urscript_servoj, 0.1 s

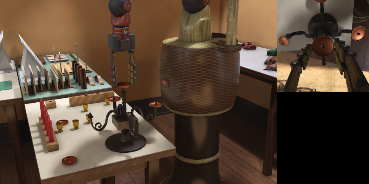R joints -23 12 38 96 0 34 -62, 504 202 1028, 0 0 -100, -100 8 0, 54. Torso joints 365. Base. Camera 958 1289 1378, -41 -86 -32, -90 44 -3
servoj([-0.4006, 0.2050, 0.6609, 1.6830, 0.0031, 0.5852, -1.0889])
rq_move(151)
set_torso([0.365])
set_base([0.000, 0.000, 0.0000])

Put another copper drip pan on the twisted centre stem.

servoj([-0.3973, 0.2186, 0.6725, 1.6817, -0.0025, 0.5608, -1.0879])
rq_move(169)
